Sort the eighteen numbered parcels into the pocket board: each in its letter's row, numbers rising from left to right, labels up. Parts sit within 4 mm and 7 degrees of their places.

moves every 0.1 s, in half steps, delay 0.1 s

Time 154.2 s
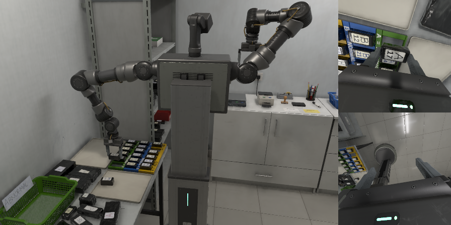C522 R620590654500600500599500483110e661518604 L414727625500600500402500521071e376604626

hold
hold
hold
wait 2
L501516502
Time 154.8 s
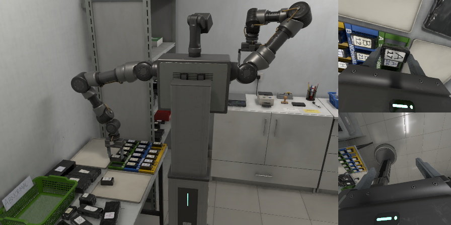C522 R620590654500600500599500483110e661518604 L415729624500600500402500521071e377606626

L501530502
L501540502
L498540501
L500536500
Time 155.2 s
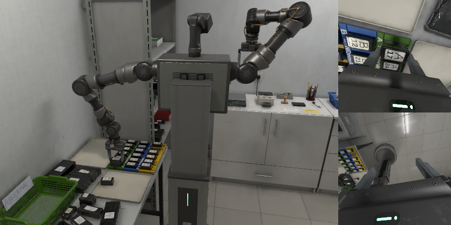C522 R620590654500600500599500483110e661518604 L415736624500600500402500522071e378612625

L502530499
L500520500
L500512500500500500510
L500504500500500500509
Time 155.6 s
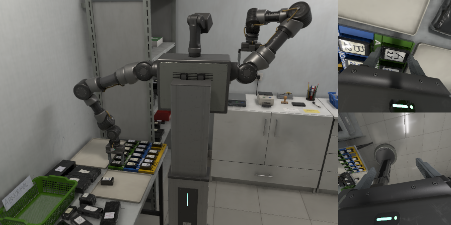C522 R620590654500600500599500483110e661518604 L415740624500600500402500521071e379616625

L500502500
hold
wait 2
L500490500
L501480497
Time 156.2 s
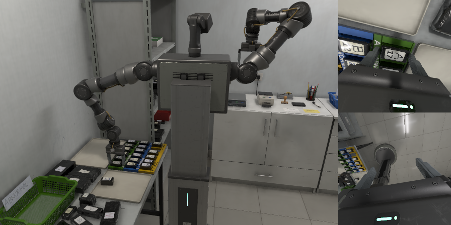C522 R620590654500600500599500483110e661518604 L415741624500600500402500521080e379616625

L498462485500504500500
L496450470500512500472
L492448442500532500500
L490458420502550499500
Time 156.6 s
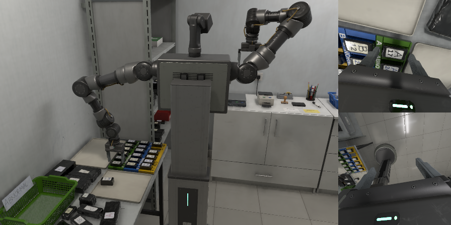C522 R620590654500600500599500483110e661518604 L415734621500600500403500525080e378611625

L487474403502570499500
L484488398500580500500
L485496395500590500500
L486500397500594500500
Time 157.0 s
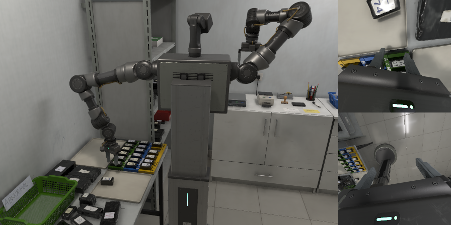C522 R620590654500600500599500483110e661518604 L412728601500600500427500568052e376608619

L487506406500594500500
L488510417500590500500
L492514438500578500500
L495516456500566500500
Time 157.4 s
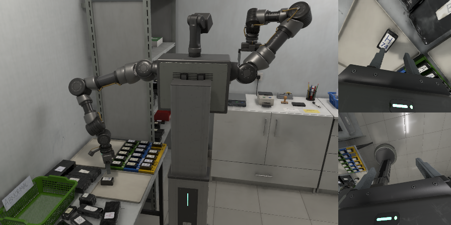C522 R620590654500600500599500483110e661518604 L409729586500600500473500596052e377612614

L497516479500544500500
L500512493500524500500e504514500
L500506500e504510502
Le502506503
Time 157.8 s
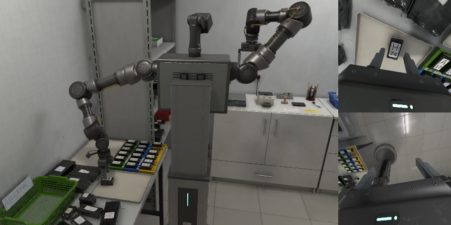C522 R620590654500600500599500483110e661518604 L409732580500600500506500600052e378616611

L500500500500500500500
hold
hold
L502514499
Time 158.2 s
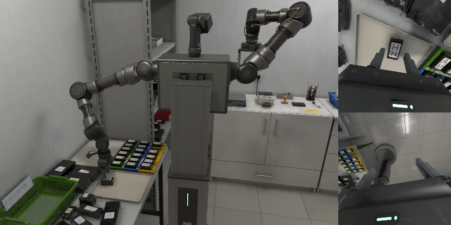C522 R620590654500600500599500483110e661518604 L409732580500600500507500600052e378617611

L503528501
L503538501
L501536502501498502500
L502530499
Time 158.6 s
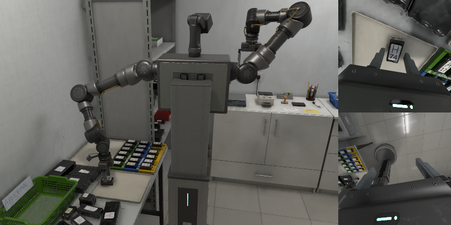C522 R620590654500600500599500483110e661518604 L409738580500600500506500600052e379620610

L500520500500500500482
L500510500
L500506500
hold
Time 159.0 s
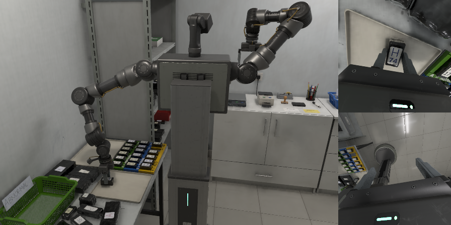C522 R620590654500600500599500483110e661518604 L409741580500600500506500600037e381623609

hold
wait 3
L500490500
L500476500
L501452502
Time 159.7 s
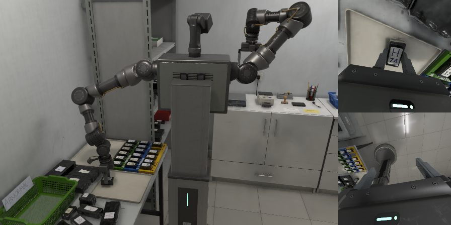C522 R620590654500600500599500483110e661518604 L409739580500600500506500600037e380622610

L508436509
L525436534
L542446561500502500500
L561466585
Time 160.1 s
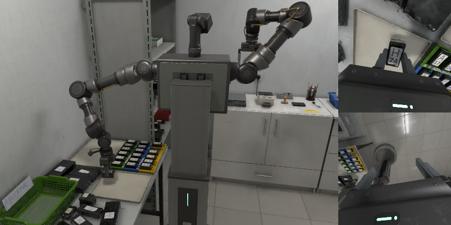C522 R620590654500600500599500483110e661518604 L413728586500600500506500600037e377614614

L568482597500504500500
L574494603500504500500
L574498603500504500500
L574500603500504500500
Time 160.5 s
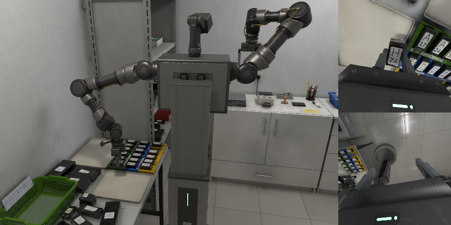C522 R620590654500600500599500483110e661518604 L427725605500600500509500600037e378614620

L574502603499504498500
L575500605499506498500
L574500603500506500500
L573500601500506500500e547568581
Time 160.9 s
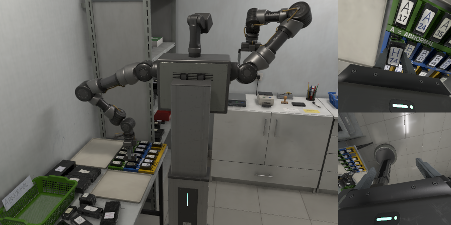C522 R620590654500600500599500483110e661518604 L440726622500600500512500599037e381619626

L572500604500506500500
L571500602498506501500
L571500602498506501500
L570500600498506501500
